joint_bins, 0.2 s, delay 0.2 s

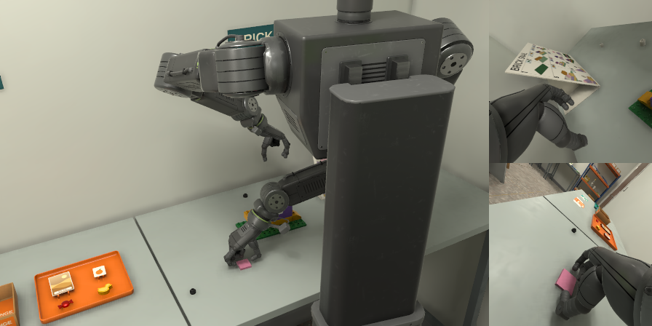R joints 24 -3 -94 70 36 -37 -18, 196 199 5, 0 1 -100, -14 99 1, 25, tips 13 13 90, 13 65 91, 5 37 63, -8 34 56, -18 33 51. L joints 76 24 -115 79 111 -25 -44, 502 16 152, 1 0 -100, -16 99 0, 54, tips 12 -5 104, 20 -73 106, 5 -72 105, -9 -34 55, -18 -33 50. Torso joints 911. Base. Camera -761 405 817, 86 -20 -46, -24 -97 -3

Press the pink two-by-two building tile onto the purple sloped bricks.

128 127 128 125 129 129 127 56 128 129 128 128 126 128 128 128 128 128 128 128 128 128 128 128 128 128 128 128 128 128 173 128 128 128 128 128 128 128 128 128 128 128 128 128 128 128 128 128 128 128
